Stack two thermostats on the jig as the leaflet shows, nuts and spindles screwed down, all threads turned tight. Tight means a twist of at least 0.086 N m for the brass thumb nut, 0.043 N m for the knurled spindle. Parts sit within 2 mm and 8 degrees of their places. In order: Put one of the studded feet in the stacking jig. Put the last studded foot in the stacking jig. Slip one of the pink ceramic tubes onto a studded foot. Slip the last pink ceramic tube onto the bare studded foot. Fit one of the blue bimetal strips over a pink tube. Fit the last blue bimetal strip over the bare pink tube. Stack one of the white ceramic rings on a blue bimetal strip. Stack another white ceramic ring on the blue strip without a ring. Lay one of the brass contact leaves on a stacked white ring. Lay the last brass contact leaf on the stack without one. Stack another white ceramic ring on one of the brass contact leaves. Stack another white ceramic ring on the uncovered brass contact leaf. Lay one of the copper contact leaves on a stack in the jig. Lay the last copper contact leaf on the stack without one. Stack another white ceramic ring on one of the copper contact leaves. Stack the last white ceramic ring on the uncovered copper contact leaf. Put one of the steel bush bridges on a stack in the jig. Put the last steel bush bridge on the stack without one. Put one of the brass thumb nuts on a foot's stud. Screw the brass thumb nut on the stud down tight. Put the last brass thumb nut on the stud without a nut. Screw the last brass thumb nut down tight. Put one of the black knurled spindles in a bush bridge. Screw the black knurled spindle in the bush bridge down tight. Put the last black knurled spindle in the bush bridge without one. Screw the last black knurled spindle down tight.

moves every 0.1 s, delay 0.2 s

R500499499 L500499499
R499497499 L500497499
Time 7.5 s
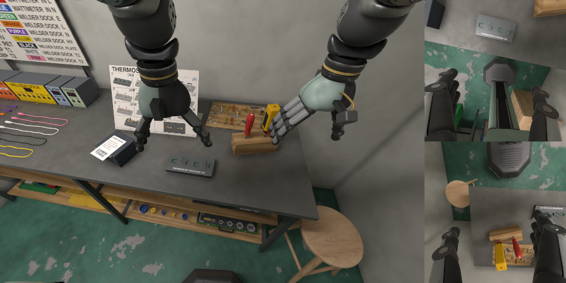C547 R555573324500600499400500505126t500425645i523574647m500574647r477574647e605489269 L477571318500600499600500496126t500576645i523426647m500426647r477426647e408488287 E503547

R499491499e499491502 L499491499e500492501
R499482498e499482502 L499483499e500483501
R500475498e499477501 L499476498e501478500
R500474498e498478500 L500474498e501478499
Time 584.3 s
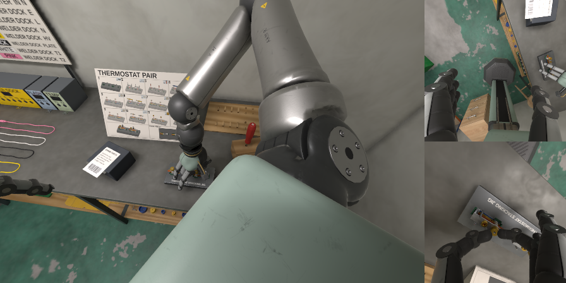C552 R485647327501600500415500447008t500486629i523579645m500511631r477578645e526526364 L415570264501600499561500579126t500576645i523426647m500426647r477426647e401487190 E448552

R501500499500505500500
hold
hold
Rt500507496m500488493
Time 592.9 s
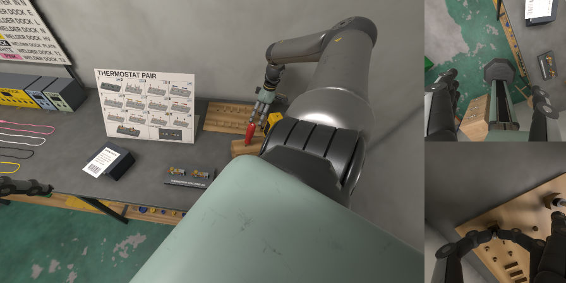C552 R563653417498600497450496413007t500486628i523596635m500510630r477596635e577543355 L415570264501600499561500579126t500576645i523426647m500426647r477426647e400487190 E448552

R500497498i500493504m500494498r500493504
R500494497i500493504r500493504
R500486498t500504498i500493504m500494497r500493504
R500476498i500494503r500494503
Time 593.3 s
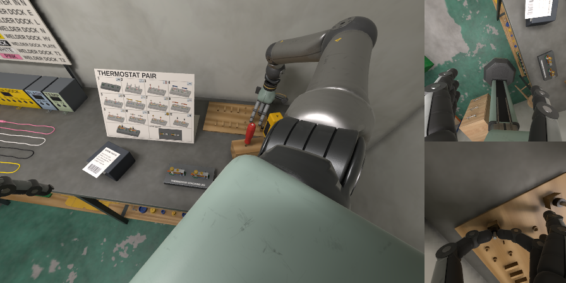C552 R563653417498600497450496413007t500486629i523587640m500510630r477587641e577543355 L415570264501600499561500579126t500576645i523426647m500426647r477426647e400487190 E448552

R492469494
R478466487
R464472479i500498501r500498501
R452485472
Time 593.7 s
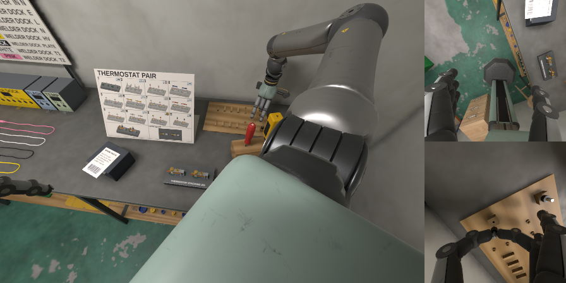C552 R562645416498600497450496413007t500486629i523579644m500510631r477580644e577535353 L415570264501600499561500579126t500576645i523426647m500426647r477426647e400487190 E448552

R447495467
R446499465
R445499462500497500500e495507505
R447499461500493500500
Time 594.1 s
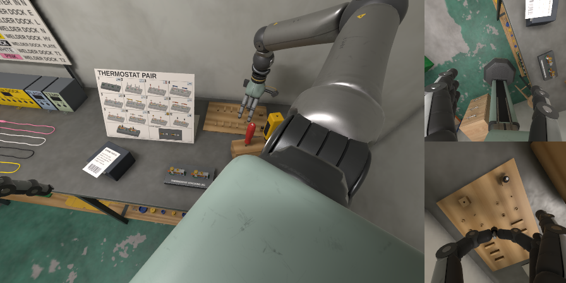C552 R543637406498600497450497413007t500486629i523578645m500510631r477578645e578529351 L415570264501600499561500579126t500576645i523426647m500426647r477426647e400487190 E448552

R447499458500486501500
R450499459500477501500e483502511
R452499457500471500500
R452499455500469500500
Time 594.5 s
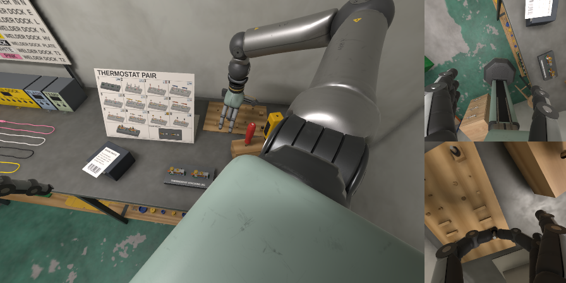C552 R519637389499600498460497408007t500486629i523578645m500510631r477578645e575533354 L415570264501600499561500579126t500576645i523426647m500426647r477426647e400487190 E448552

R452499453500468501500
R454498452499468502500
R456498450499468502500
R457499448499468501500
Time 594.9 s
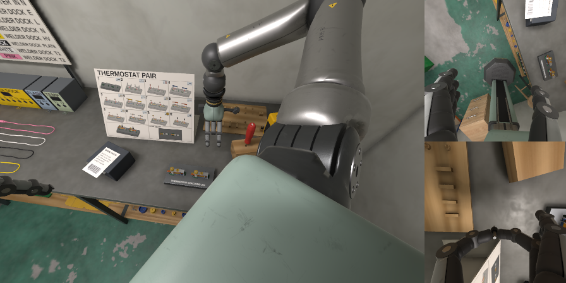C552 R499638370501600498505498400007t500486629i523578645m500510631r477578645e559525359 L415570264501600499561500579126t500576645i523426647m500426647r477426647e400487190 E448552

R460499448500469501500
R463499449500470501500
R468499452499473501500
R474499459499477501500e459498495
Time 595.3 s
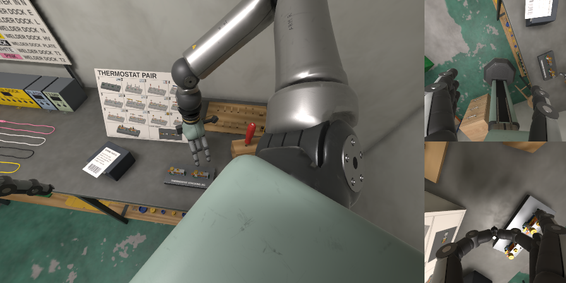C552 R480638348501600497550497413007t500486629i523578645m500510631r477578645e535516360 L415570264500600499561500579126t500576645i523426647m500426647r477426647e401487190 E448552

R481502470499483501500e472509500
R489508482499490501500e482514503
R495509491500495501500e489511502
R499506496
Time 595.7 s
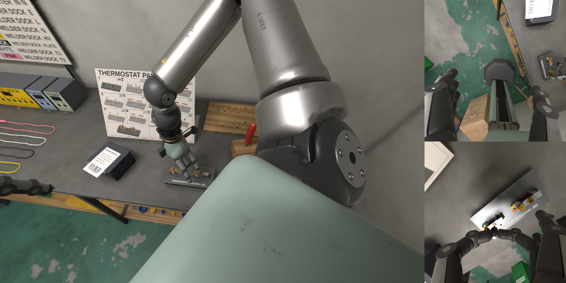C552 R469639331502600497577497436007t500486629i523578645m500510631r477578645e517515359 L415570264501600499561500579126t500576645i523426647m500426647r477426647e401487190 E448552

hold
hold
hold
hold
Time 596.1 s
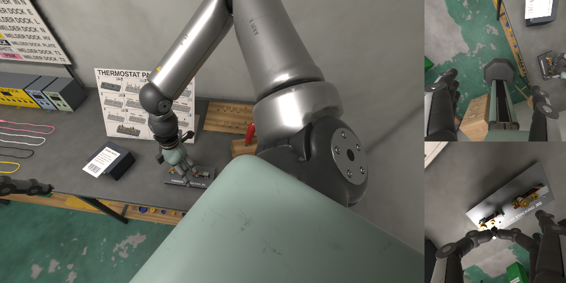C552 R467641328501600497580497440007t500486629i523578645m500510631r477578645e514518359 L415570264501600499561500579126t500576645i523426647m500426647r477426647e401487190 E448552

hold
R501500501
R501500501
hold
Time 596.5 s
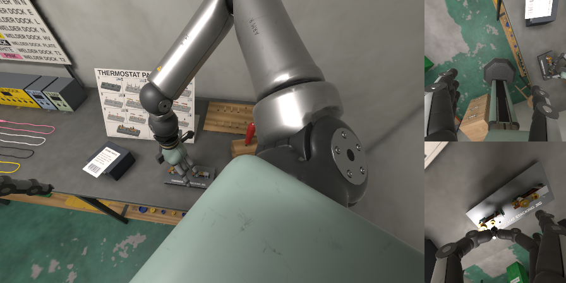C552 R467641329501600497580497440007t500486629i523578645m500510631r477578645e514518359 L415570264501600499561500579126t500576645i523426647m500426647r477426647e401487190 E448552

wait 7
R500500500
hold
R500501500501500501500
R500502499
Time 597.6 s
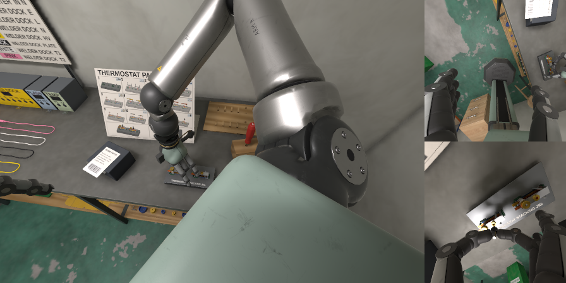C552 R467641329501600497580497439007t500486629i523578645m500510631r477578645e514518359 L415570264501600499561500579126t500576645i523426647m500426647r477426647e401487190 E448552

R500503499
R500504499
R500505499
R500505499
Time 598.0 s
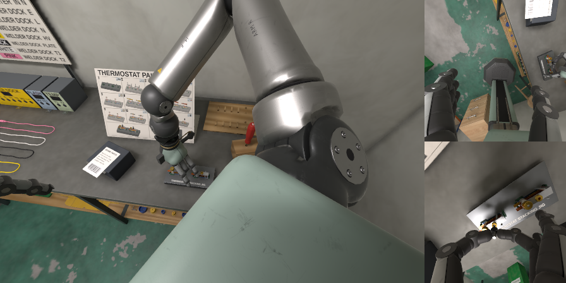C552 R467643329500600497580498439007t500486629i523578645m500510631r477578645e513519360 L415570264501600499561500579126t500576645i523426647m500426647r477426647e401487190 E448552

R500505499
R501504499
R501503499t500504499m500493496
R501499499
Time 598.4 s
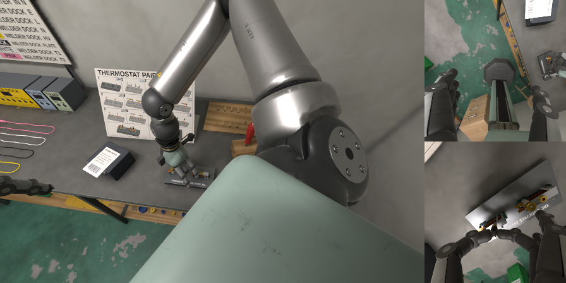C552 R467645329500600497580498439007t500486629i523578645m500510631r477578645e512520360 L415570264501600499561500579126t500576645i523426647m500426647r477426647e401487190 E448552

hold
hold
hold
hold
hold
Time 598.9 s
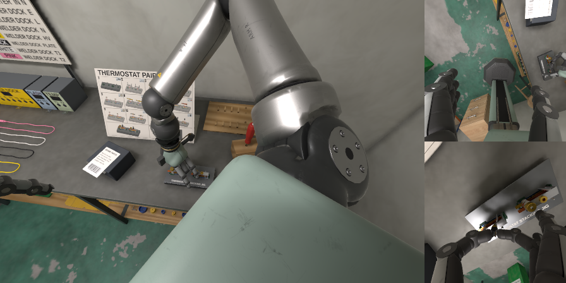C552 R467645329500600497580498439007t500486629i523578645m500510631r477578645e512520360 L415570264501600499561500579126t500576645i523426647m500426647r477426647e401487190 E448552

R500500499502500500500
R500500500503500500500
hold
hold
hold
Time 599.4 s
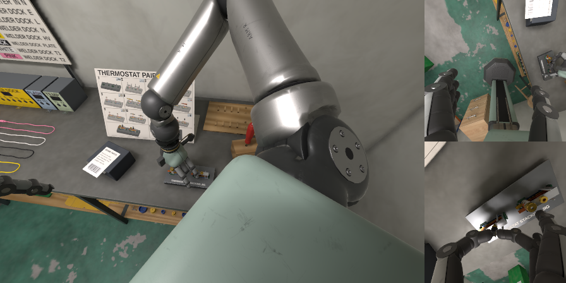C552 R467645330500600500580500439007t500486629i523578645m500510631r477578645e511520360 L415570264501600499561500579126t500576645i523426647m500426647r477426647e401487190 E448552

hold
R500500499500506500500t500505497i500501500m500492495r500501499
R500500499500513500500t500507496m500489494
R500500499500522500500m500489493
R500500499500530500500i500499500
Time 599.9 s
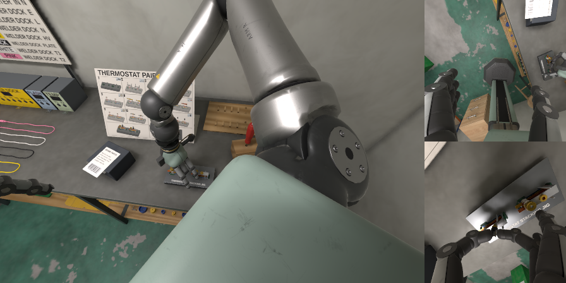C552 R467645330500600500576500435007t500486629i523578645m500510630r477578645e511520359 L415570264501600499561500579126t500576645i523426647m500426647r477426647e401487190 E448552

R500500500500539500500r500499500
R500500500500547501500
R501500499500550501500
R501500499499550500500e504509504
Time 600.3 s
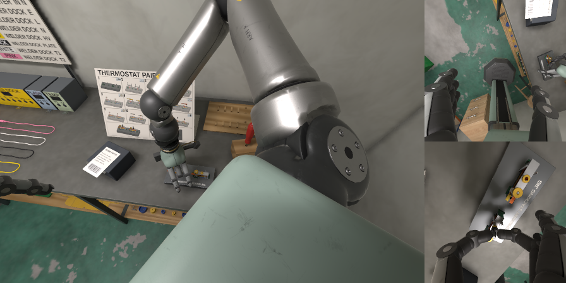C552 R467645330500600500535500406006t500486629i523577645m500510630r477578645e511521360 L415570264501600499561500579126t500576645i523426647m500426647r477426647e401487190 E448552

R501500499499550500500
R500500500500550500500
R500500499500550500500
R500500499499551501500e505509504
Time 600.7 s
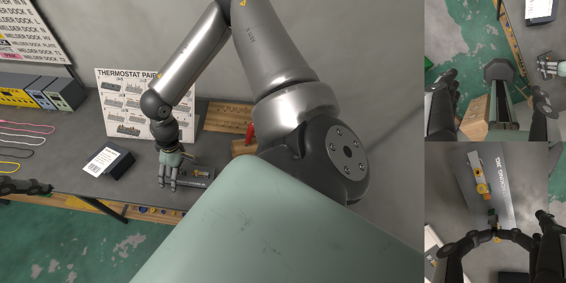C552 R467645329500600500461500408006t500486629i523578645m500510630r477577645e513524361 L415570264501600499561500579126t500576645i523426647m500426647r477426647e401487190 E448552

R501500500499551501500
R501500500500550500500
R501500499500550500500e502508503
R501500499500549501500
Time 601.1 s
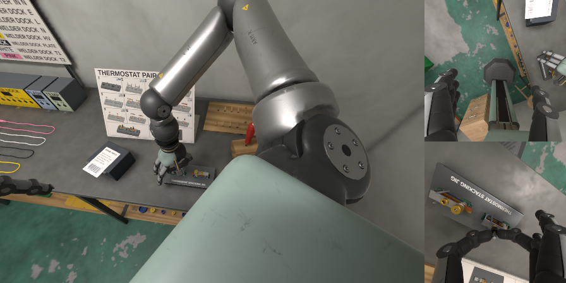C552 R467645330500600500408500461007t500486629i523578645m500510631r477577645e515527363 L415570264501600499561500579126t500576645i523426647m500426647r477426647e401487190 E448552

R501500500500550501500
R501500499499548500500e499501500
R501500499499533500500
R501500499500517500500
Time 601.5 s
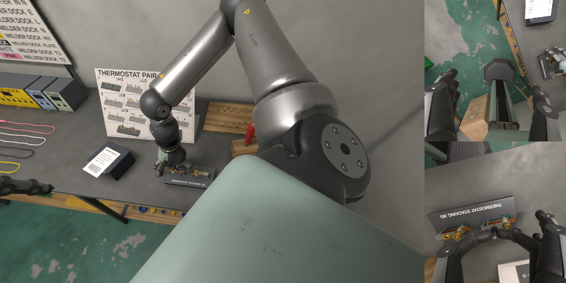C552 R467645330500600500406500534007t500486629i523578645m500511631r477577645e516529364 L415570264501600499561500579126t500576645i523426647m500426647r477426647e401487190 E448552

R501500499500507501500
hold
R501500499500500500500
hold
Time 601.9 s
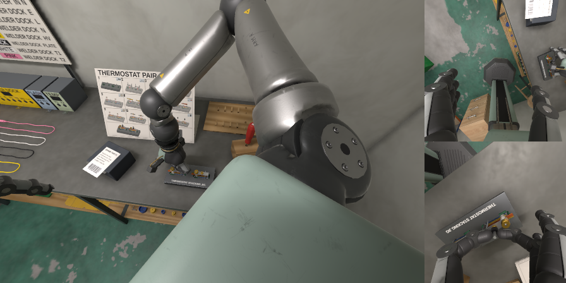C552 R467645330500600500417500556007t500486629i523578645m500511631r477577645e516529364 L415570264501600499561500579126t500576645i523426647m500426647r477426647e401487190 E448552

Rt500505497m500491495
Rt500502499m500497498
Rt500499500m500501500
R501499499500498500500
R501499499500495500500t500498500m500501500
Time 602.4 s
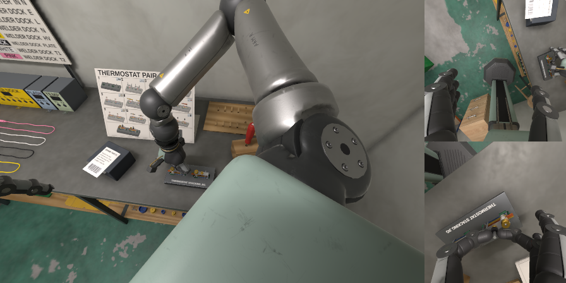C552 R467645330500600500417500555007t500486629i523578645m500511631r477577645e516529364 L415570264501600499561500579126t500576645i523426647m500426647r477426647e401487190 E448552

R500499500501490500500t500498500m500501500
R500499499501482500500t500496500i500505498m500504500r500505498
R500499499500468500500i500506497m500505500r500506497
R500499499500454500500i500513493r500512494
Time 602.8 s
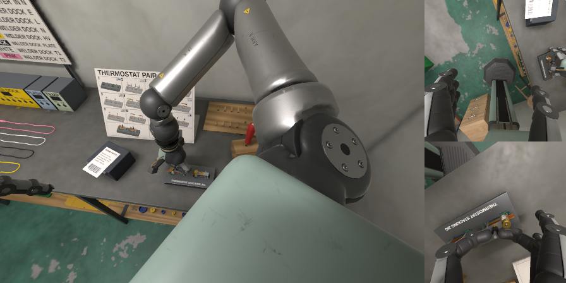C552 R467645330500600500413500548009t500485629i523578645m500512630r477577645e515529363 L415570264501600499561500579126t500576645i523426647m500426647r477426647e401487190 E448552

R500499499501447500500i500515491r500513493
R500500498501446500500i500515490r500515490e496496498
R500499499500445500500i500511492r500512491
R501499499500446500500i500507494r500509493
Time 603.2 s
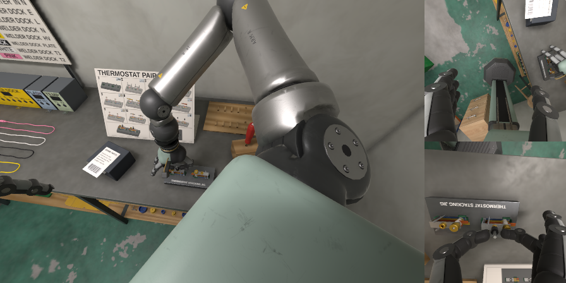C552 R467645330500600500401500490017t500482629i523590639m500516631r477589639e514526362 L415570264501600499561500579126t500576645i523426647m500426647r477426647e401487190 E448552

R501499499501447500500
R501499499501447499500i500501498
R500499499501447499500i500502498e494495497
R500500499501446500500i500502498
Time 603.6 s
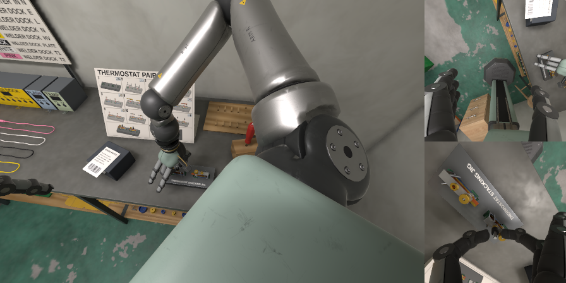C552 R467645329500600500440500420017t500482629i523600632m500517631r477602630e513523361 L415570264501600499561500579126t500576645i523426647m500426647r477426647e401487190 E448552

R501500499500447500500
R501499499500446500500
R501499499501447500500i500505495e499501500
R501499499501450500500e502507503
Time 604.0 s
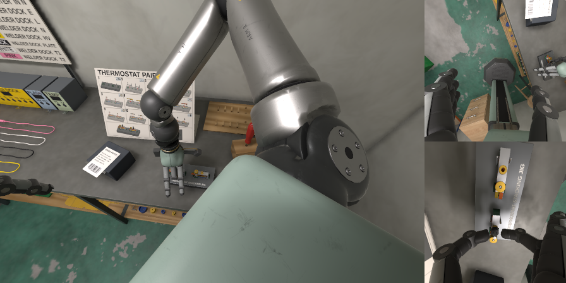C552 R467645329500600500517500401018t500482629i523597634m500517631r477602629e511520360 L415570264501600499561500579126t500576645i523426647m500426647r477426647e401487190 E448552

R501499499500466499500
R501499500500482500500
R500499500501493500500
hold
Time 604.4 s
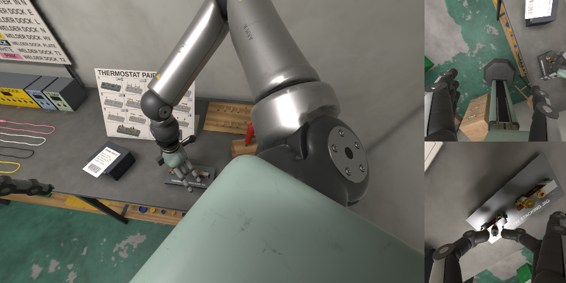C552 R467645329500600500575500434018t500482629i523598634m500517631r477602629e511521360 L415570264501600499561500579126t500576645i523426647m500426647r477426647e401487190 E448552

R500499499500500500500
R501500499
hold
hold
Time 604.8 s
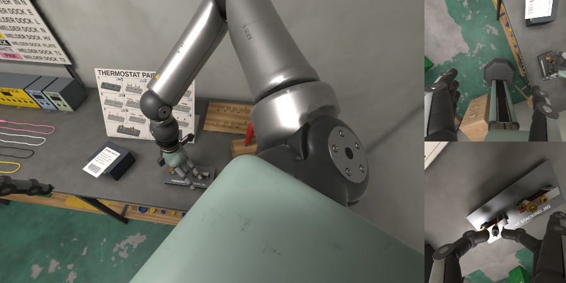C552 R467645330500600500579500439018t500482629i523598633m500517631r477602629e510520360 L415570264501600499561500579126t500576645i523426647m500426647r477426647e401487190 E448552

hold
R500499499500501500500t500504500m500497500
R500499499500503500500t500505500m500495500
R501499499500506500500m500495500
R501499499500510500500t500504500m500495500
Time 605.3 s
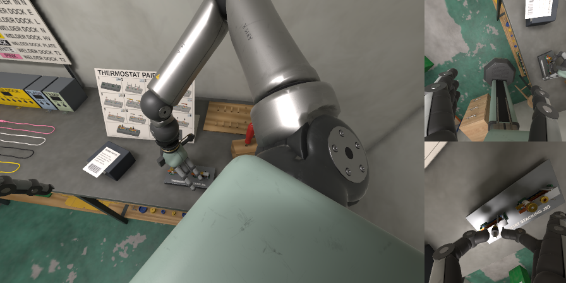C552 R467646330500600500579500439016t500482629i523598633m500516631r477602629e511520360 L415570264501600499561500579126t500576645i523426647m500426647r477426647e401487190 E448552

R500499499500525501500t500503500m500495500
R500499499500540501500t500499499m500498499e504508504
R500500499500547500500t500501498i500503497m500495497r500497502
R500500499499549500500i500501499r500494505
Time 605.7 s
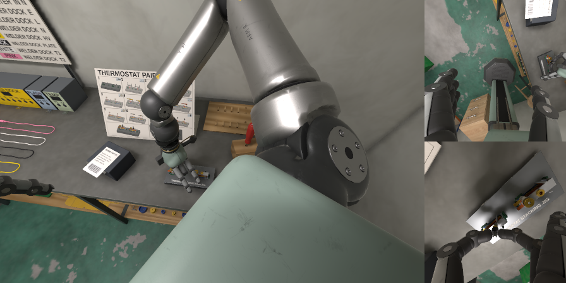C552 R467645330500600500565500424008t500486629i523598633m500512631r477602629e511521360 L415570264501600499561500579126t500576645i523426647m500426647r477426647e401487190 E448552

R500500499500548500500t500503499m500495498r500494505
R500500499500548500500i500501499
R501500499500549500500t500504498i500501500m500495498r500494504e504509504
R501500500500548501500t500504498i500499500m500494497r500494504
